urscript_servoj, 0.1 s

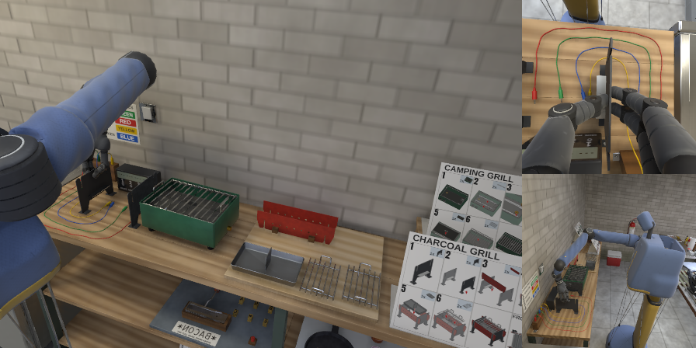R joints 100 -15 -119 68 -63 40 80, 681 327 150, -33 3 -94, -9 99 7, 0, tips 0 -10 176, 15 9 178, -15 9 178. Torso joints 854. Base. Camera -262 -894 932, 80 37 -48, 44 -90 5
servoj([1.7466, -0.2689, -2.0752, 1.1838, -1.1003, 0.6915, 1.3989])
rq_move(255)
set_thumb([0.000, -0.010, 0.176])
set_index([0.015, 0.009, 0.178])
set_middle([-0.015, 0.009, 0.178])
set_torso([0.854])
set_base([0.000, 0.000, 0.0000])

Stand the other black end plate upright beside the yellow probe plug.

servoj([1.7492, -0.2712, -2.0741, 1.1808, -1.1027, 0.6952, 1.3981])
rq_move(254)
set_thumb([0.000, 0.009, 0.166])
set_index([0.015, -0.009, 0.169])
set_middle([-0.015, -0.008, 0.169])
set_base([0.000, 0.000, 0.0004])
